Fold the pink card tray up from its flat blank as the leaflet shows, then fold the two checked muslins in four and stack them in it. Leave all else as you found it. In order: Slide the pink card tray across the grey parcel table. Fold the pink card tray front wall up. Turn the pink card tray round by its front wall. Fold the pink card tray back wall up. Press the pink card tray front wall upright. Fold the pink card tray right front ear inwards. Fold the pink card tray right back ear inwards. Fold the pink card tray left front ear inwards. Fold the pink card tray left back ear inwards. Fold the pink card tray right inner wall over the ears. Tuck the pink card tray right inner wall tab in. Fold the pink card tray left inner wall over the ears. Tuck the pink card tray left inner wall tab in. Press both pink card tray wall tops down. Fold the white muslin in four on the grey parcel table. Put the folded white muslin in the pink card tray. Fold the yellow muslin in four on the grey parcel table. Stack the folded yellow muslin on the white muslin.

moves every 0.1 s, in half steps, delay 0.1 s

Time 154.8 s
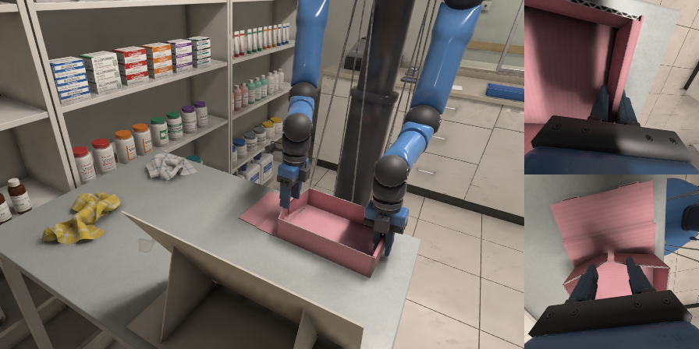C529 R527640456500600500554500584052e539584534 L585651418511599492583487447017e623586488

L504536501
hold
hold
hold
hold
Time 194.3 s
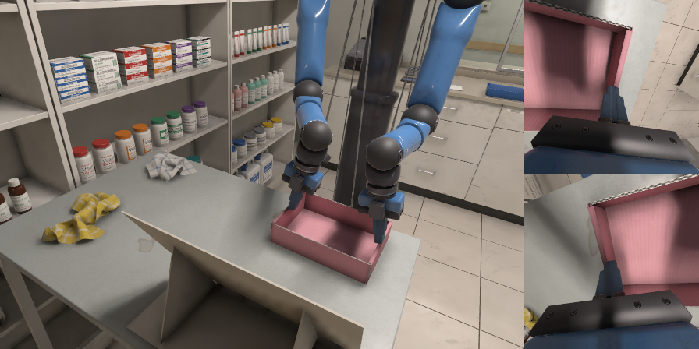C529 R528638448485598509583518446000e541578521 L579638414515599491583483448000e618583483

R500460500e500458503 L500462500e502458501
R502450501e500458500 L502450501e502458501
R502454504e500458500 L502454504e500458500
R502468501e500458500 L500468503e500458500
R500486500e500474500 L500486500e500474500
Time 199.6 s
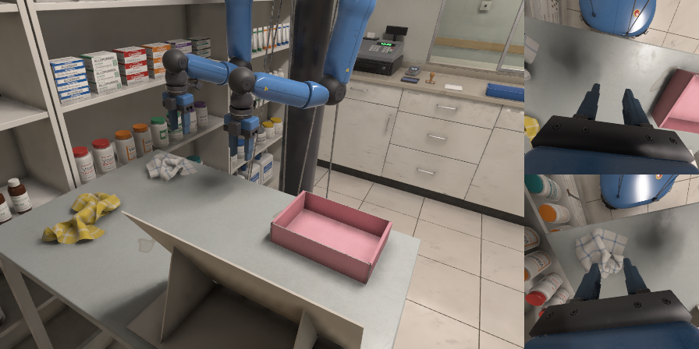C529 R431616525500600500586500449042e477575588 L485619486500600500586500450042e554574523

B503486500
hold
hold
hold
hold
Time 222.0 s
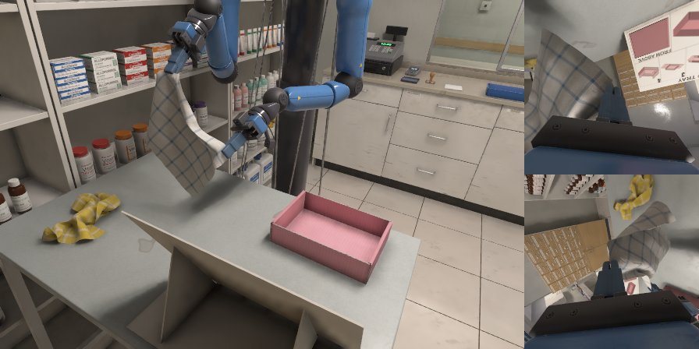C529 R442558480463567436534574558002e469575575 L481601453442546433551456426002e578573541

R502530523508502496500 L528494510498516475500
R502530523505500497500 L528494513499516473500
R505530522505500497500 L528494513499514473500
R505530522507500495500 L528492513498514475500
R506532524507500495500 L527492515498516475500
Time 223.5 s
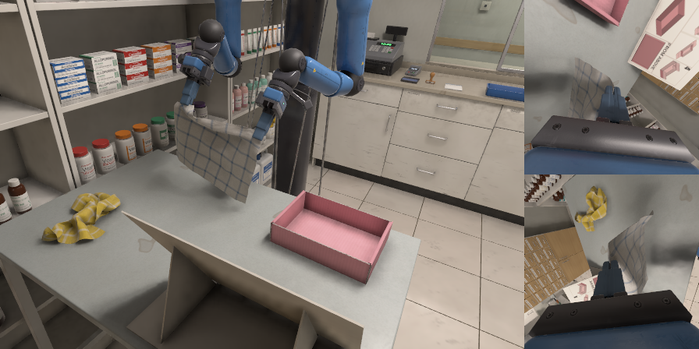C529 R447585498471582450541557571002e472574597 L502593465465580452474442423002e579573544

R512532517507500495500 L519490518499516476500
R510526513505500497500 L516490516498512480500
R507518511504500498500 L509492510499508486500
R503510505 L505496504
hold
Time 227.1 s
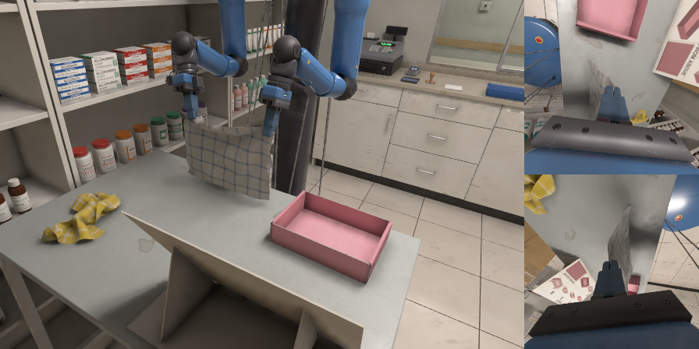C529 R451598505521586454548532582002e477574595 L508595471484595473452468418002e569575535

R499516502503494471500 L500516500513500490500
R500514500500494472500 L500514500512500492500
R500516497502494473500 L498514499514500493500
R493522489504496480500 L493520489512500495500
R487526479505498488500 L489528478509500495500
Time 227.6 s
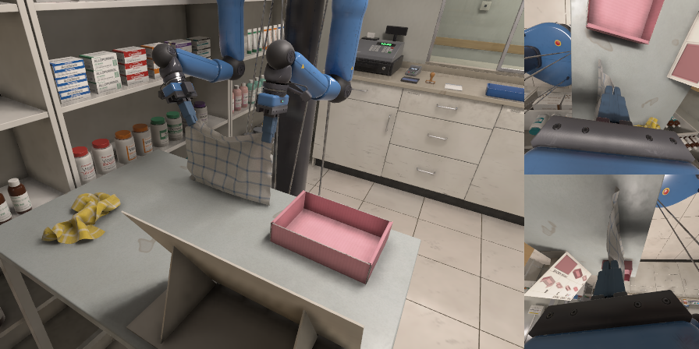C529 R450603504546578458550517585002e473575587 L508600470491599485450483415002e564575530

R483530473505500491500 L485530472507500495500
R485530472505500491500 L482530472507500495500
R483530473505500491500 L483530473507500495500
R483530473504500493500 L485528474505500497500
R482528472504500495500 L485528472505498497500
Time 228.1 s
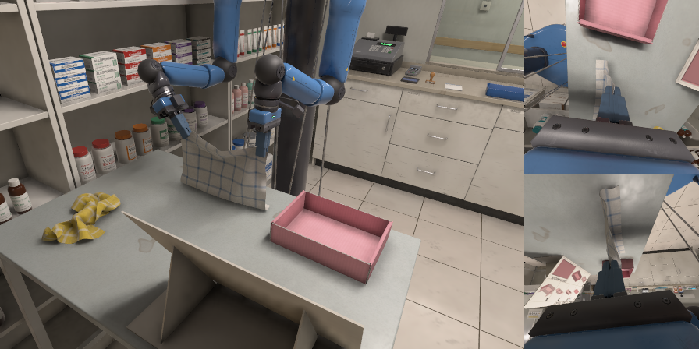C529 R446611497554575461550508586002e466575579 L504608463496600493450492414002e557574523

R483526470504500495500 L483526470505500497500
R482526469504500498500 L482526469504500498500
R482526469504500498500 L482526469504500498500
R482526469504500498500 L482526469504500498500
R482526469504500498500 L482526469504500498500
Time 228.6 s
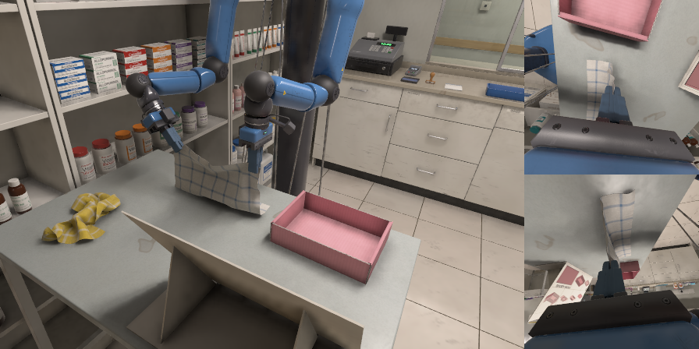C529 R441619488557574465550503587002e458573569 L499616454499600498450497414002e550573514

R480526471504500498500 L482526469504500498500
R480526471 L482524469
R482524469503500500500 L482522469501500498500
R481520466 L481520466
R480518465 L481520466
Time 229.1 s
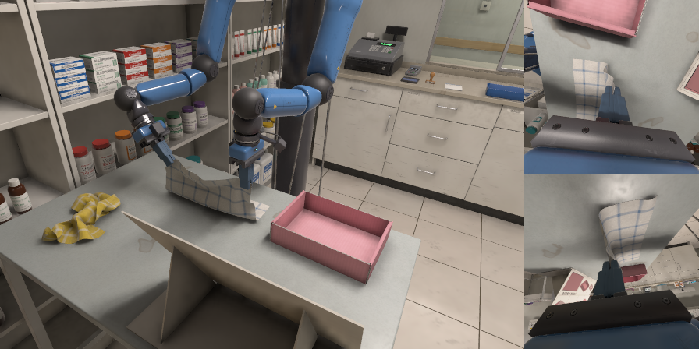C529 R436626479558574467550499587002e450569559 L493623445501600500450501414002e543569506

R480520468 L481520466
R480520468 L480518465
R480520468 L480518468
R483516473 L484516476
R488510483 L490510484
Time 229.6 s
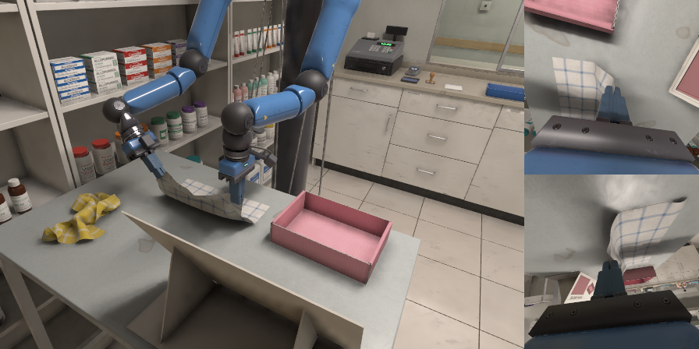C529 R430632470558574467550499587002e442563548 L488629436501600501450501414002e537565497

R495504493 L496504492
hold
R502498501
hold
R500500500
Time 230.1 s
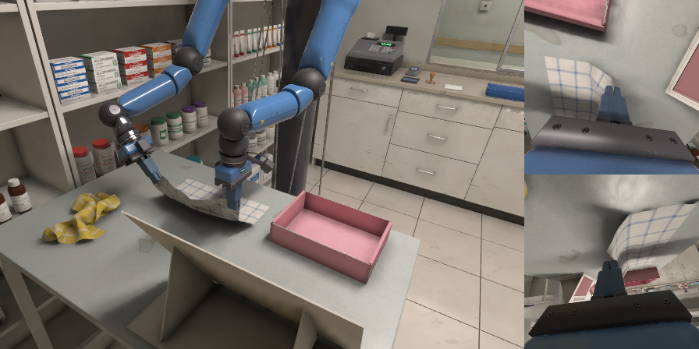C529 R429633468558574467550500587002e441562547 L487630434500600500450500414002e537564496

hold
hold
R503498505496498502500 L503498505497500503500
R507498511492494504500 L508498512495500503500
R512498517486490507500 L513498519492500504500
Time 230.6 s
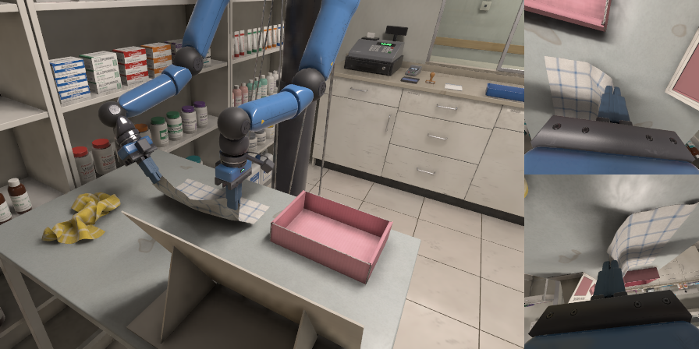C529 R429633469558574466549502587002e442563549 L487630435499600499450499414002e539566499

R513498521484486510500 L515498523489500507500
R512500523484486510500 L518498525489500507500
R512498520485486508500 L518498525489500507500
R513500521484486510500 L516500524488500508500
R513502521485486511500 L515502523486500507500
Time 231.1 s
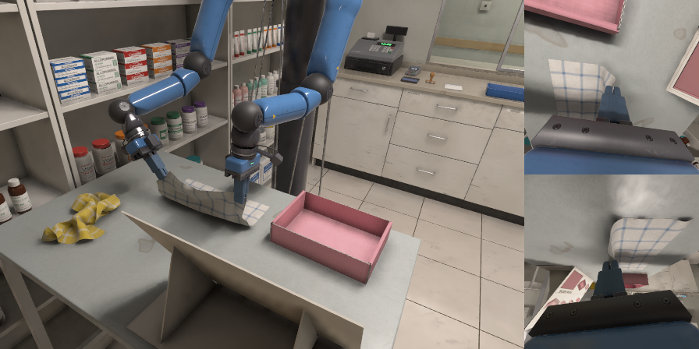C529 R433633474556574462537519591002e449568557 L492630441493599488450487414002e548572511

R513504521486488514500 L515506523488500505500
R513508521486490517500 L516510524488500508500
R515510523487490518500 L518510525488500508500
R513510521487488518500 L518510525486500507500
R513510521486488517500 L516512524486500507500
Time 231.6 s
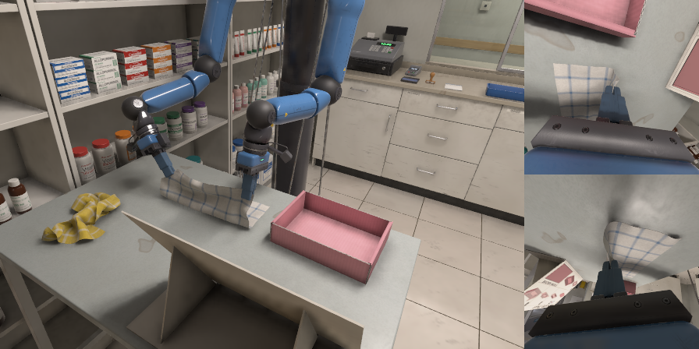C529 R436635480549577458522536591002e457572567 L496632448486596476452473417002e558575524

R513510521486490517500 L514512524488500508500
R513512521487492518500 L514512524488500508500
R513512521489492519500 L516514524486500507500
R513514521491492521500 L515518523489500507500
R512516520492492519500 L514520524492500506500
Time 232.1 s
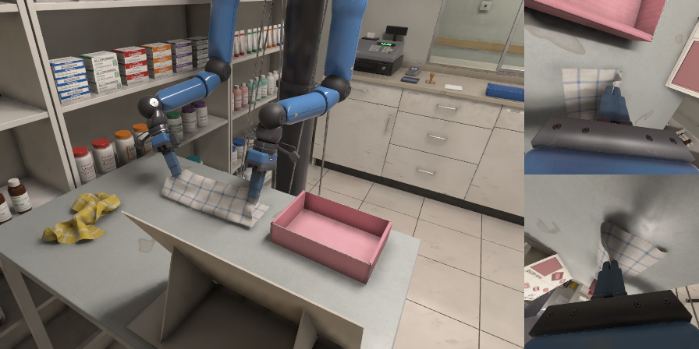C529 R440638487539579453506549587002e465575577 L500636455480592465454460421002e568575534

R512518520495494519500 L515522523491500505500
R512518520495494519500 L513522521491500505500
R512518520493494520500 L512522523493500505500
R512518520493494520500 L513522521492500504500
R510520516493496518500 L512522520492500504500
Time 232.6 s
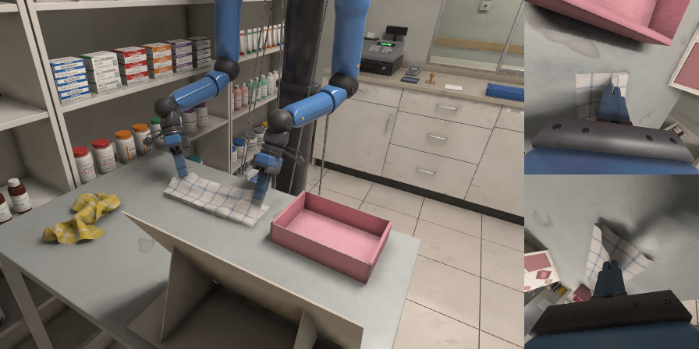C529 R443643492526583450491554584002e472575587 L504642461476587458456452424002e575574541

R508520512494500513500 L510522516492500506500
R507520511494500513500 L508522512492500506500
R507518511494498513500 L507522514492500504500
R505516509494498511500 L505518512495500503500
R504510508496500507500 L505514507496500502500
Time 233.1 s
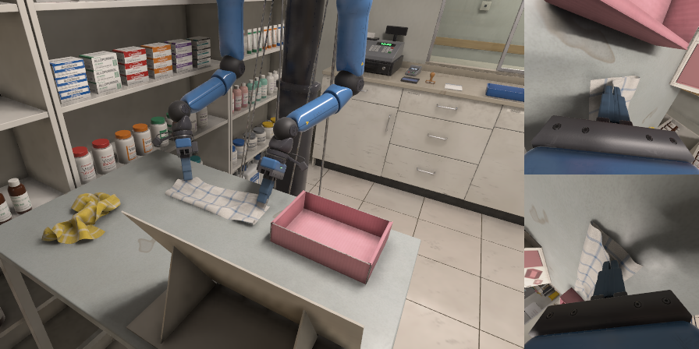C529 R445649496515582445481557580002e475574593 L507648466472583451459444428002e580572544

R502504504 L503506503
R502502501499500502500
hold
R500500500
R498498499500500500516 L500500500500500500516
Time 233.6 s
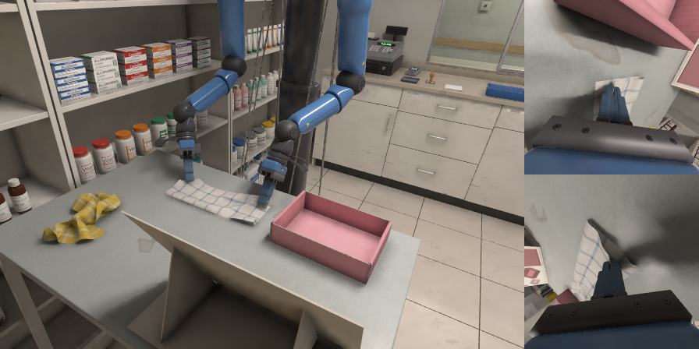C529 R446650496514582444480558579002e476574594 L507649466472582450459443429002e580572544

hold
R500498500 L500498500
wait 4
L500498500
R500498500
R500496503 L500498503
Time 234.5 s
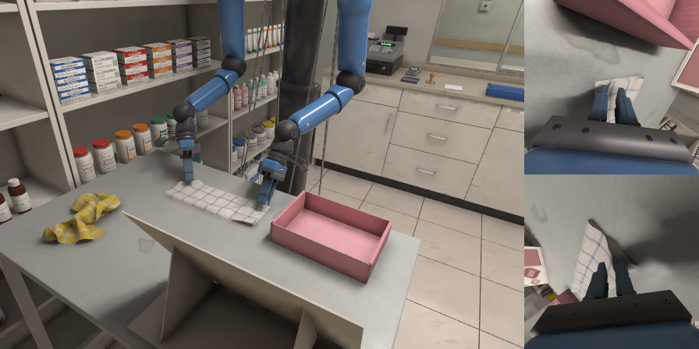C529 R446649496514582444480558579018e476574594 L507649466472582450459443429018e580572544

R499496504 L503496505
R497496510 L505494509
R497494516 L508492515
R495490522 L512490517
R494486526 L513486521
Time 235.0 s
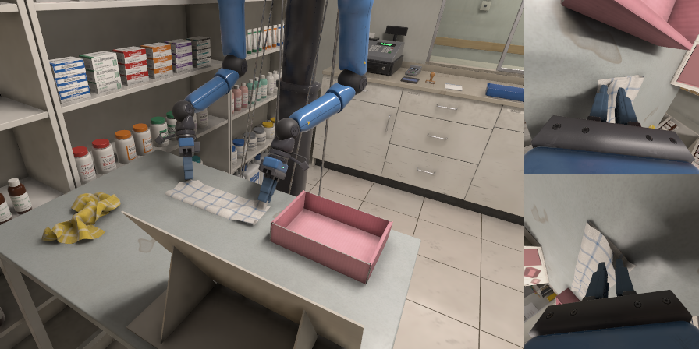C529 R445648500514582444480558579018e478574596 L509647469472582450459443429018e583571546

R494478526 L514478524
R495470525500500500511 L512470523499500502511
R495462522 L512462517
R496456515500500500522 L510456513500500500522
R499462510 L505462509
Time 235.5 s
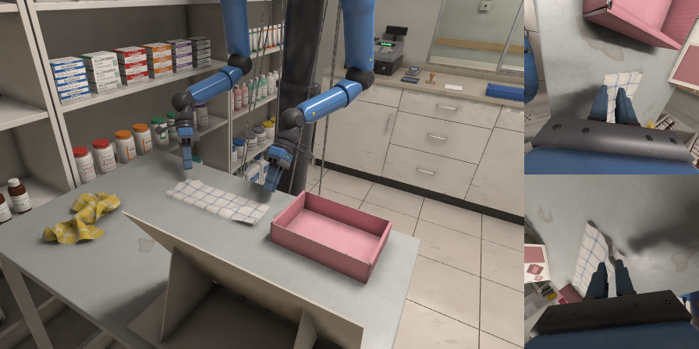C529 R443640506514582444480558579025e483573600 L512639474471582450459442429018e591569550

R499472504 L502472504
R499486502 L500484500
R499496502
L500500500
hold
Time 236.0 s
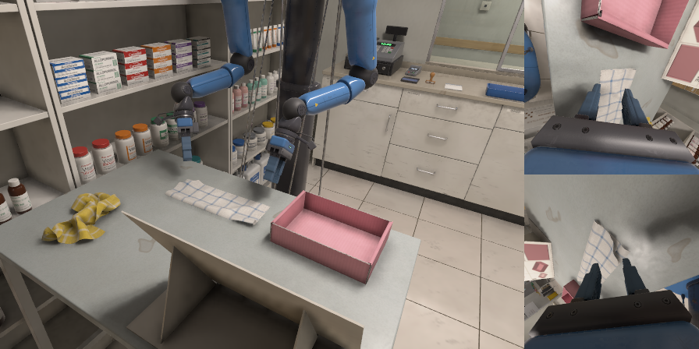C529 R443635507514582444480558579040e484572601 L512634475472582450459443429040e592568551

hold
hold
R504500493504496501500 L494500501503494503500
R507502485506492502500 L487502503507488504500
R509502476510488503500 L482504503511480506500
R511504471515486504500 L478504505514474509500
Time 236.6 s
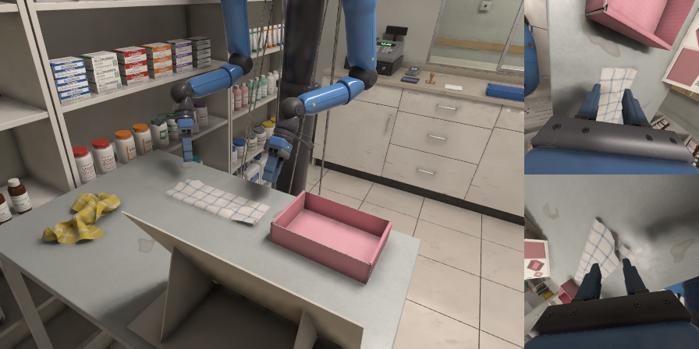C529 R444635504515585449475553581040e480573599 L510635476473583451467445423040e590569548

R513504469515484504500 L478504505514472509500
R513504469513482506500 L475504505514472509500
R514504470513482506500 L476504506515472507500
R514502470515484504500 L478504505516472508500
R511502471515484504500 L478504505515472510500
